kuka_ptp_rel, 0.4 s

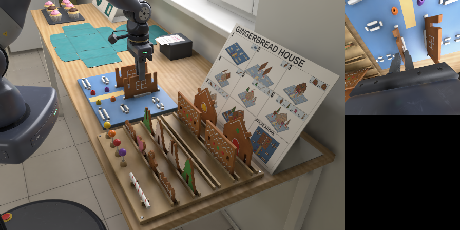R joints -44 46 87 0 47 14, 394 327 83, 0 0 -100, -51 86 0, 14. Torso joints 521. Base. Camera 578 -691 620, -6 82 -57, 100 8 1

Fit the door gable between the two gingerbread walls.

PTP_REL {A1 3.61, A2 -5.22, A3 -1.51, A4 -0.01, A5 6.64, A6 -11.63}
GRIP(21.5)
